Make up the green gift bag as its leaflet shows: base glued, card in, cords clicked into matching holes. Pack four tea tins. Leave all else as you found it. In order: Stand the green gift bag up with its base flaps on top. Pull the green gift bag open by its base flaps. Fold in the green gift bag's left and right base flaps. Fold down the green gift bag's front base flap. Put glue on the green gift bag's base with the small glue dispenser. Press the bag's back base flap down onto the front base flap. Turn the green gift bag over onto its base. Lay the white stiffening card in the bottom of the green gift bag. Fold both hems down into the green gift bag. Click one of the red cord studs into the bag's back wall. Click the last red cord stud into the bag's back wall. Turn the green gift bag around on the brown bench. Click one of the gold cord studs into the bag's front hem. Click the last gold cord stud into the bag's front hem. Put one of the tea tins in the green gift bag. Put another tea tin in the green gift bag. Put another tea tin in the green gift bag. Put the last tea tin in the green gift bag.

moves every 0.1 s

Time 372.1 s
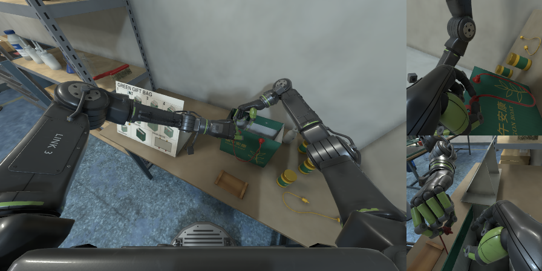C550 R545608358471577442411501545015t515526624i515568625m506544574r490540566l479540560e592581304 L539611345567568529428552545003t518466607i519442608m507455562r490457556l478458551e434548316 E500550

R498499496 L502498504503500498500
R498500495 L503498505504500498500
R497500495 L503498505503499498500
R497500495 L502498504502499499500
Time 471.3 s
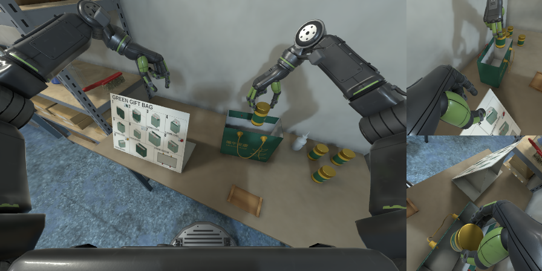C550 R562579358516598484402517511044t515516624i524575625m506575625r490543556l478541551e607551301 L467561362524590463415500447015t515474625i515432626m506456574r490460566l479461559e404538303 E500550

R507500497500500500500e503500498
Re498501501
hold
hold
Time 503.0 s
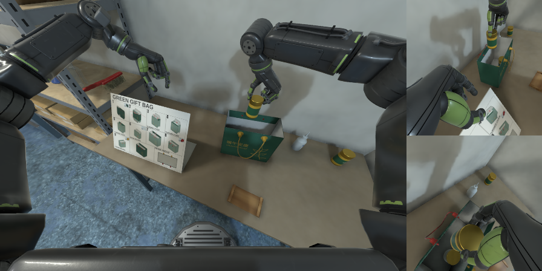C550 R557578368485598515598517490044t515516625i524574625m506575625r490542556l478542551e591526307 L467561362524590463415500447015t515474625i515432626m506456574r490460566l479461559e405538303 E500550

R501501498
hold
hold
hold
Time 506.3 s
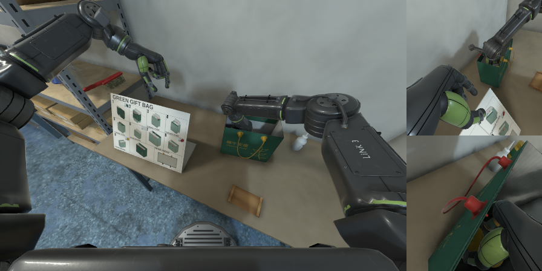C550 R550634372484598516598517490044t515516624i524574625m507575625r490543556l478542551e580554315 L467561362524590463415500447015t515474625i515432626m506456574r490460566l479461559e405538303 E500550

hold
hold
hold
Rt504530493i498485497
R500499499t503526495i499487498m499487497
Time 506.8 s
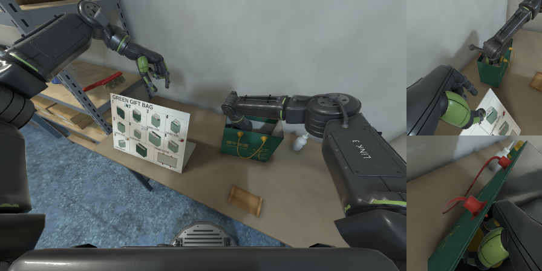C550 R550634372484598516598517490044t515515624i524574625m507575625r490543556l478542551e580554315 L467561362524590463415500447015t515474625i515432626m506456574r490460566l479461559e404538303 E500550

Rt501511499i499495499m500494499
Rt499499500i500501500m500501500
Rt499497500i500503500m501503500
Rt499496500i500505500m500505500
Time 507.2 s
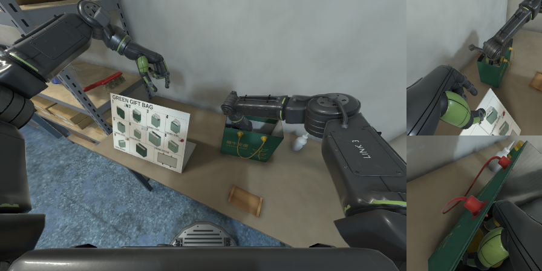C550 R550634372484598516598517490050t515513624i524577625m507578626r490543556l478542551e580554315 L467561362524590463415500447015t515474625i515432626m506456574r490460566l479461559e404538303 E500550

Rt500494500i500508500m500508500r500498503l500499501
Rt500496500i500506500m500506500r500497504l501498505
Rt500499500m500503500r500498506l500499504
Rr500500504l500499503
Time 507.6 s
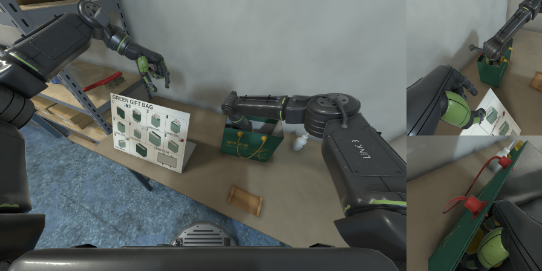C550 R550634372484598516598517490060t515509624i524583625m507584626r490540561l478540555e580554315 L467561362524590463415500447015t515474625i515432626m506456574r490460566l479461559e404538303 E500550

Rr500500503l500500502
Rt500501500r500500502
Rr500500502l501500502
Rr500500502
R501498498t500497500i500504500m500504500r500500502l500500502
R501489498t500492500i500508500m500508500
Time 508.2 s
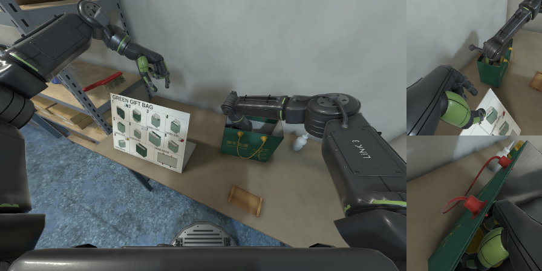C550 R550634372484598515598517490060t515509624i524584626m507584626r490540565l479540558e580554315 L467561362524590463415500447015t515474625i515432626m506456574r490460566l479461559e404538303 E500550

R502477499r500500501
R509464498
R517455496l501499501
R517449496e517472492
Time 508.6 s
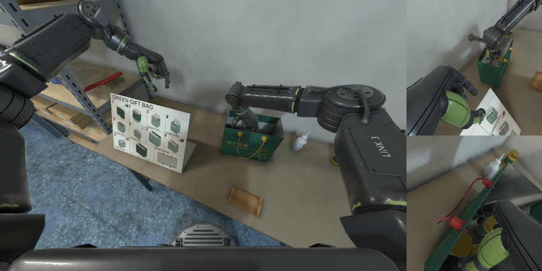C550 R554619371484598516598517490074t515502625i524591626m507591626r490540566l478539559e587547313 L467561362524590463415500447015t515474625i515432626m506456574r490460566l479461559e405538303 E500550

R510448495e509471494
R504446496e505473494
R502446497500499499500e501475495
R513456494e509479491
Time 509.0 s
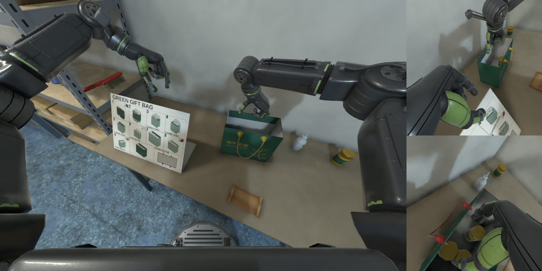C550 R556596370485598516598517491075t515502624i524591625m507592626r490540566l479539560e590534310 L467561362524590463415500447015t515474625i515432626m506456574r490460566l479461559e404538303 E500550

R530467491500499498500
R544480489499498497500
R551490488499497497500
R552497487500498497500
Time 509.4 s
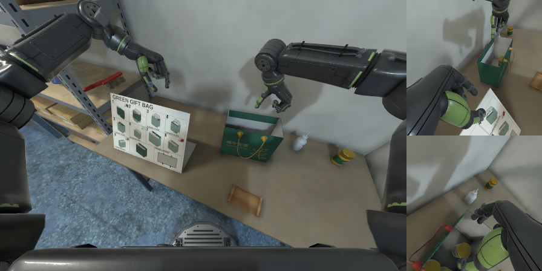C550 R574586366488598515599513494075t515502624i524591625m507592626r490540566l479539560e603530301 L467561362524590463415500447015t515474625i515432626m506456574r490460566l479461559e404538303 E500550

R552499487500498497500e531500475
R551499487500498497500
R551498486500498498500
R552499486500498498500
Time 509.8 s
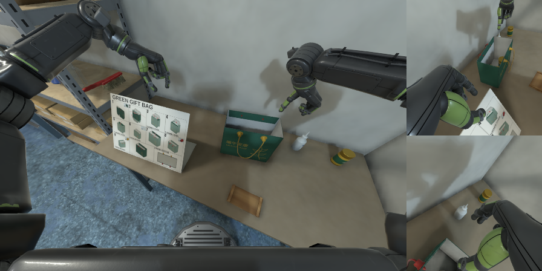C550 R597586361491599515599510497075t515502624i524591625m507592626r490540566l479539560e616531289 L467561362524590463415500447015t515474625i515432626m506456574r490460566l479461559e404538303 E500550

R552499487500498497500
R551499487500498497500e519505475
R551499487500499497500e518505473
R551498487501499497500e516508475
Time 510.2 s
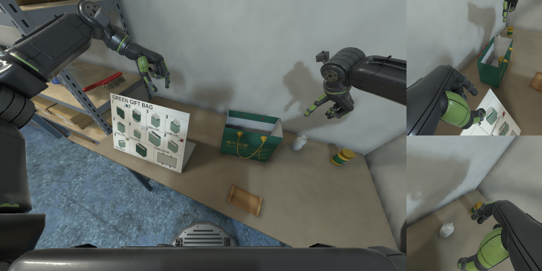C550 R620586355494599514600506500075t515502624i524591625m507592626r490540566l479539560e626534277 L467561362524590463415500447015t515474625i515432626m506456574r490460566l479461559e404538303 E500550

R551499487501498497500e515509474
R550499487500498497500
R550498487500498497500
R551498487500498497500
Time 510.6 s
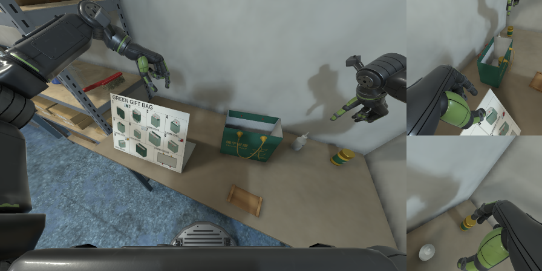C550 R643587350498599514600502503075t515502624i524591625m507592626r490540566l479539560e632539266 L467561362524590463415500447015t515474625i515432626m506456574r490460566l479461559e404538303 E500550

R550499487501498497500
R549504487501498497500
R549509487500498497500
R544519489500498497500
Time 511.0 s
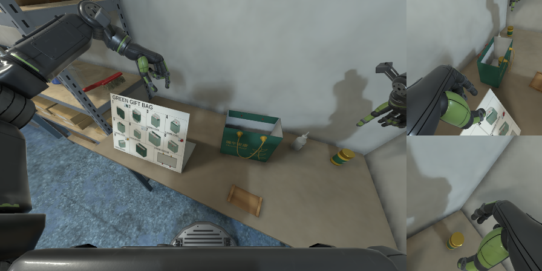C550 R666589345501599514600498506075t515502624i524591625m507592626r490540566l479539560e635543259 L467561362524590463415500447015t515474625i515432626m506456574r490460566l479461559e404538303 E500550

R536530491501498497500
R523541493501498496500
R509548496
R501552498501499497500
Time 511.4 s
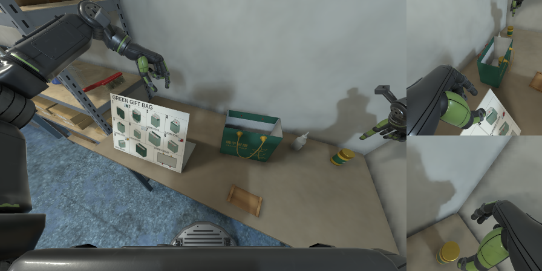C550 R677606342505599514599494509075t515502624i524591625m507592626r490540566l479539560e635548257 L466561362524590463415500447015t515474625i515432626m506456574r490460566l479461559e404538303 E500550

R499551499501498497500
R498533499
R498512498
hold
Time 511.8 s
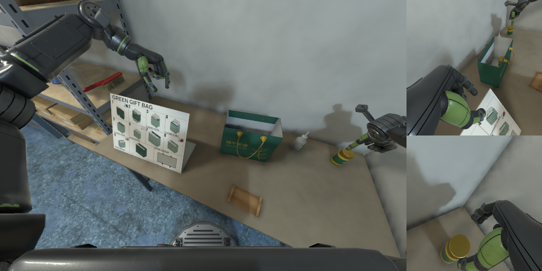C550 R677622342507599515599491511075t515502624i524591625m507592626r490540566l479539560e634550260 L466561362524590463415500447015t515474625i515432626m506456574r490460566l479461559e404538303 E500550

hold
hold
hold
hold
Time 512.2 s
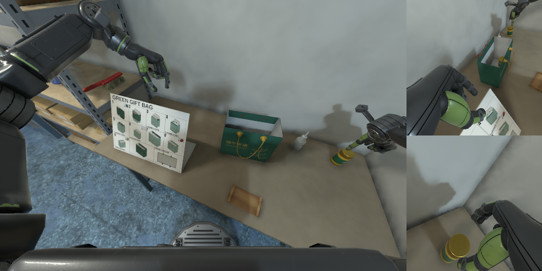C550 R677622342507599515599491511075t515502624i524591625m507592626r490540566l479539560e635550260 L466561362524590463415500447015t515474625i515432626m506456574r490460566l479461559e404538303 E500550

hold
hold
R498497500
hold
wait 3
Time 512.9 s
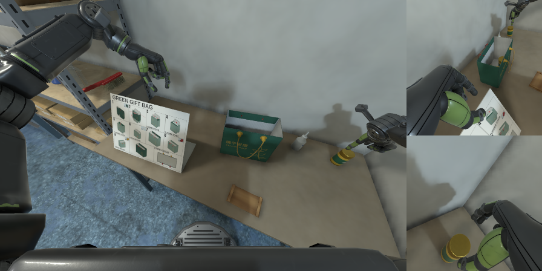C550 R677621342507599515599491511075t515502624i524591625m507592626r490540566l479539560e635550260 L466561362524590463415500447015t515474625i515432626m506456574r490460566l479461559e404538303 E500550

Re500504501
R498498499e500508499 Le502502501
Re500509498 Le501501501
hold
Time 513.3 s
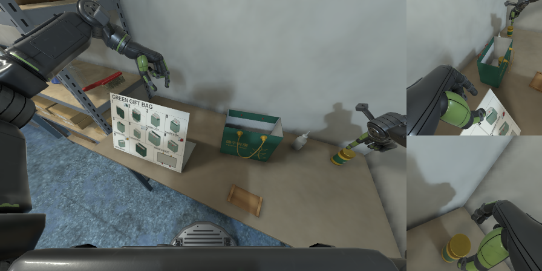C550 R677621342507599515599491511075t515502624i524591625m507592626r490540566l479539560e635553259 L467560362524590463415500447015t515474625i515432626m506456574r490460566l479461559e404538304 E500550

Re499508500
hold
Re499509499
Re499510499
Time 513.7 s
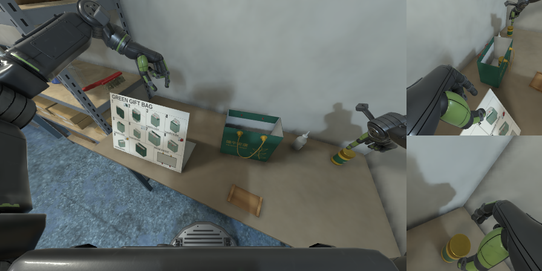C550 R677620342507599515599491511075t515502624i524591625m507592626r490540566l479539560e635555258 L466560362524590463415500447015t515474625i515432626m506456574r490460566l479461559e404538303 E500550

hold
Re499508501
Re499512500
hold
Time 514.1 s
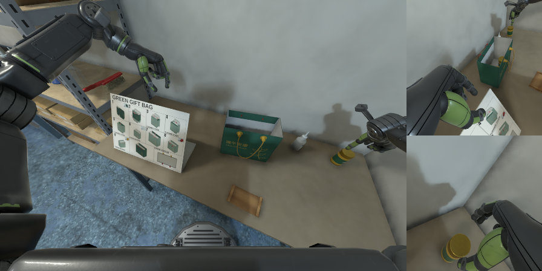C550 R677621342507599515599491511075t515502624i524591625m507592626r490540566l479539560e635560257 L466561362524590463415500447015t515474625i515432626m506456574r490460566l479461559e404539303 E500550

Re499509501
Re498513499
hold
Re498512500
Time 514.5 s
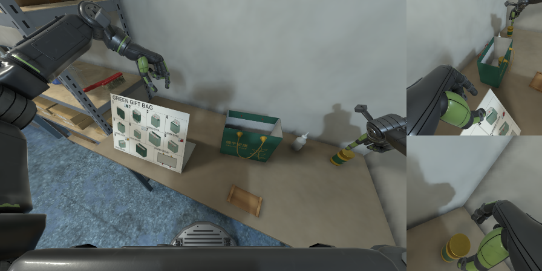C550 R677622342507599515599491511075t515502624i524591625m507592626r490540566l479539560e634563257 L466561362524590463415500447015t515474625i515432626m506456574r490460566l479461559e404539304 E500550

R498498500e498514501
Re497516501
Re496516501
R499499499e495518501
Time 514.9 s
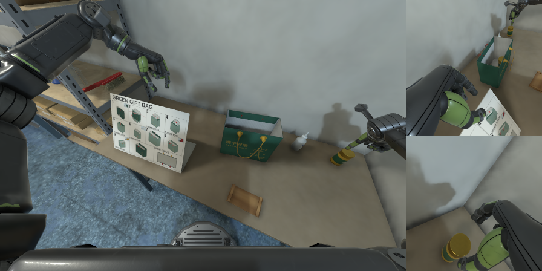C550 R677621342507599515599491511075t515502624i524591625m507592626r490540566l479539560e633569256 L466561362524590463415500447015t515474625i515432626m506456574r490460566l479461559e404539304 E500550

Re495518502
Re494519503
Re494516503
hold
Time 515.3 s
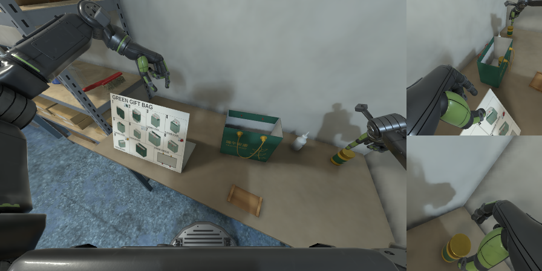C550 R677621342507599515599492511075t515502624i524591625m507592626r490540566l479539560e631576256 L466561362524590463415500447015t515474625i515432626m506456574r490460566l479461559e404538304 E500550

hold
hold
R498512500
R498525501
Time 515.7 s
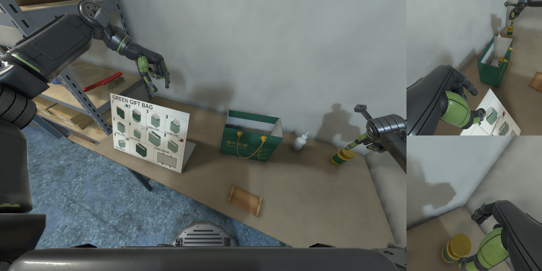C550 R677624342507599515599491511075t515502624i524591625m507592626r490540566l479539560e631578257 L466561362524590463415500447015t515474625i515432626m506456574r490460566l479461559e404539304 E500550

R498525501
R499518499
R498514498
R498512498
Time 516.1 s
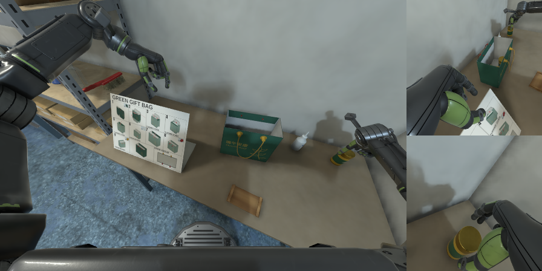C550 R677633342507599515599491511075t515502624i524591625m507592626r490540566l479539560e629582257 L466561362524590463415500447015t515474625i515432626m506456574r490460566l479461559e404539303 E500550

R499507499
hold
hold
hold
Rt500505500i500495500m500495500
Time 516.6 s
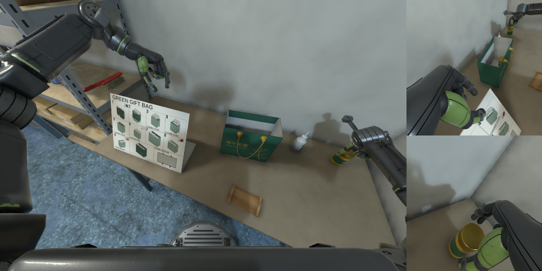C550 R677636343507599515599491511075t515502624i524591625m507592626r490540566l479539560e628583258 L466561362524590463415500447015t515474625i515432626m506456574r490460566l479461559e404539303 E500550

hold
Rm500495500
Rt500504500i500495500m500495500
Rt500504500i500495500m500495500
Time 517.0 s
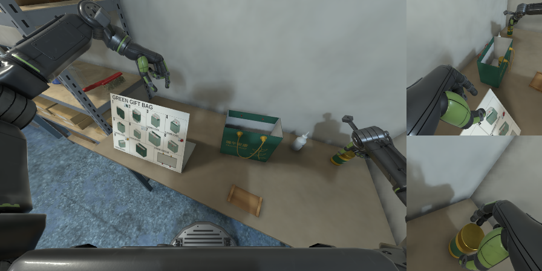C550 R677636343507599515599491511062t515507624i524584625m507585626r490540566l479539560e628583258 L466561362524590463415500447015t515474625i515432626m506456574r490460566l479461559e404539304 E500550

Rt500504500i500495500m500495500
Rt500504500i500495500m500495500
Rt500504500i500495500m500494500
Rt500504500i500495500m500494500
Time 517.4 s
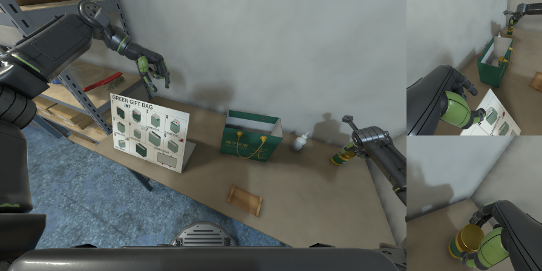C550 R677636343507599515599491511051t515512624i524578626m507578626r490540566l479539560e628583258 L466561362524590463415500447015t515474625i515432626m506456574r490460566l479461559e404539303 E500550

Rt500504500i500495500m500494500
Rt500504500i500495500m500494500
Rt500499500i500494500m500500499
Rt500501500i500499500m500498499
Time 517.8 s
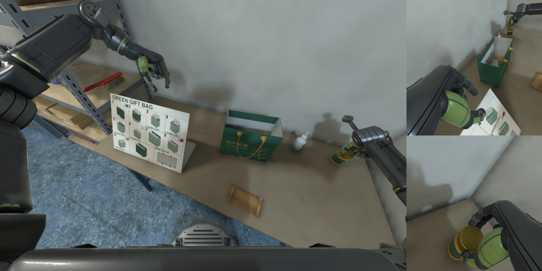C550 R677636343507599515599491511047t515512625i524573626m507576626r490540566l479539560e628583258 L466561362524590463415500447015t515474625i515432626m506456574r490460566l479461559e404539304 E500550

Rt501513499i499496499m500494498r500500499l500501499
Rt502525496i498491498m499488497r500500497l500500497
Rt502531493i498487497m499486496l501500497
Ri499486497m499486496r500500497l501500497
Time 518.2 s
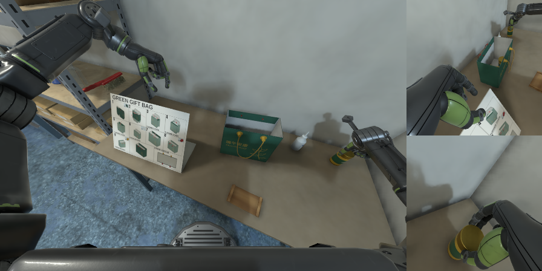C550 R677636343507599515599491511044t515516624i524574625m506575625r490540563l479539557e628583258 L466561362524590463415500447015t515474625i515432626m506456574r490460566l479461559e404539303 E500550

Rt502530492i499484496m500484495r500500497l501501497
Rt502529493
Rr500500497l500500498
Ri498485497r500500497l500500498
R499491499
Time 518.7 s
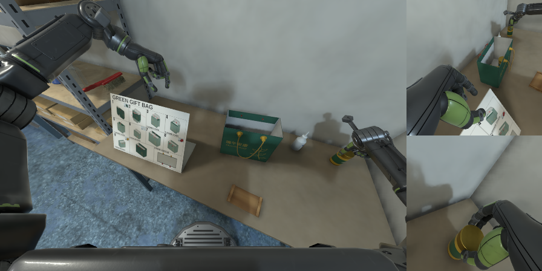C550 R677635343507599515599491511043t515515624i524573625m506574625r491540559l479540553e628583258 L466561362524590463415500447015t515474625i515432626m506456574r490460566l479461559e404539304 E500550

R499478499t502530493r500501497l500501498
R499467499
R497463499
R494460499r499501499l500501499
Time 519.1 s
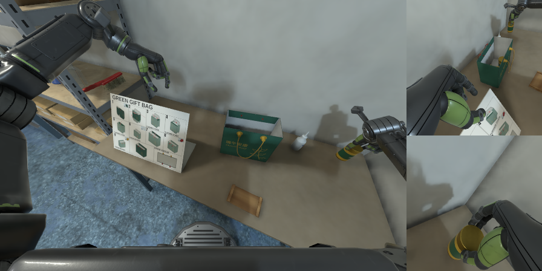C550 R676622343507599515599491511043t515515624i524573625m506574625r491541557l479541552e630579257 L466561362524590463415500447015t515474625i515432626m506456574r490460566l479461559e404539303 E500550

R492454499500501500500
R488450499500502500500
R482451500500502500500t501530493r500502499
R475455502500502500500e500491511
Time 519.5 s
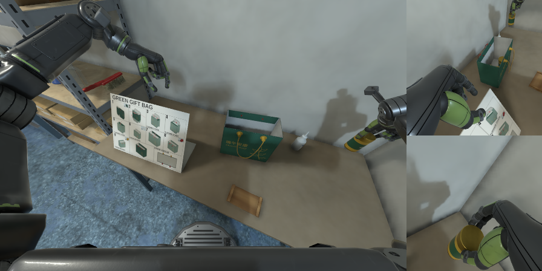C550 R670601343508599515599491508043t515515624i524573625m506574625r490543556l478542551e632573258 L466561362524590463415500447015t515474625i515432626m506456574r490460566l479461559e404539303 E500550

R466462504499503500500e496497517
R460469505499504500500e493502522
R455475507500505500500
R459481507500504500500
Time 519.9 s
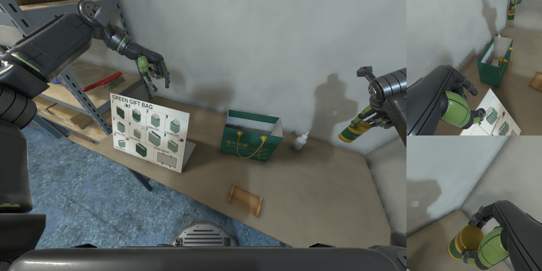C550 R653589346509599514600491502043t514515624i524573625m506574625r490543556l478541551e630572266 L466561362524590463415500447015t515474625i515432626m506456574r490460566l479461559e404538303 E500550

R466486506500503500500
R472489504500503500500e492499517
R474489504e499484512
R475489504500502500500e505469507
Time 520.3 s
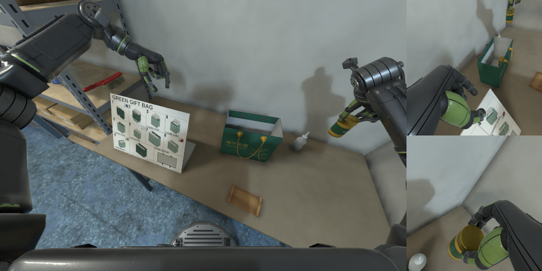C550 R641584348510599514600490498043t514515624i524573625m506574625r490543556l478541551e627571272 L467561362524590463415500447015t515474625i515432626m506456574r490460566l479461559e404538303 E500550

R475490503e506462505
R474490502500502501500e503460507
R474490503500503501500t503530493e499463510
R471488504500503500500e494464514 Le502500502
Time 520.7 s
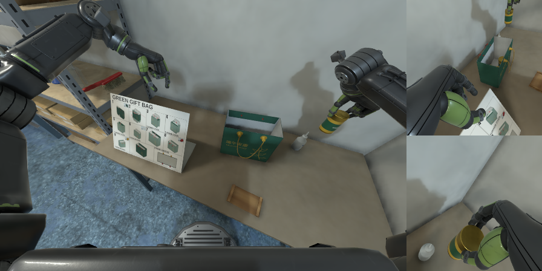C550 R629581350510599514599491494043t514515624i524573625m506574625r490543556l478541551e629554275 L467561362524590463415500447015t515474625i515432626m506456574r490460566l479461559e404539303 E500550

R466487505500503500500e489464518
R463487506500503500500e485461520
R458488507499504500500e479463524
R453489508499504500500e473467528
